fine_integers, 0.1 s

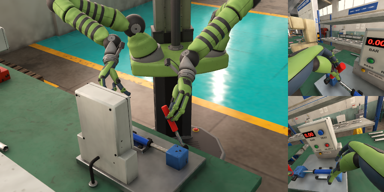R 593 -333 192, 57 42 -71, 60 -80 0, 37, tips 15 4 146, 15 77 144, 6 34 80. L 757 -163 185, 35 -53 -78, -94 -19 -30, 24, tips 10 -23 147, 23 -60 144, 6 -64 143. Camera 1778 -313 859, -87 5 -50, 9 99 -5
59320,-33279,19156,-25613,-8480,-10587,3688,1528,385,14551,1492,7736,14373,616,3410,8007,75735,-16283,18526,20887,-18865,9708,2421,1048,-2291,14686,2311,-6033,14379,609,-6391,14342

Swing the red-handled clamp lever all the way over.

59328,-33226,19168,-25610,-8490,-10586,3669,1500,387,14562,1498,7685,14378,626,3382,8060,74811,-14913,20500,20859,-18783,9681,4280,1348,-991,14687,2311,-7133,14379,609,-7391,14342
